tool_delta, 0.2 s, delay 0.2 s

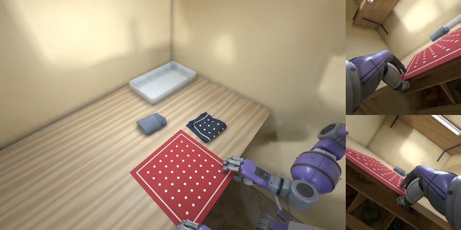R 227 594 260, -52 77 37, -62 -64 45, 30, tips 15 23 124, 21 67 125, 4 70 125, -13 70 122. L 55 596 74, -57 77 29, 68 64 -36, 30, tips 15 -24 124, 21 -68 125, 4 -70 125, -13 -71 121. Base. Camera 596, 1 72 69, 100 -2 0

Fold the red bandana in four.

R500500494500500500486t500507500i500493500m500492500r500490500 L501500494500500500488t500496500i500508500m500508500r500507500 B500500500
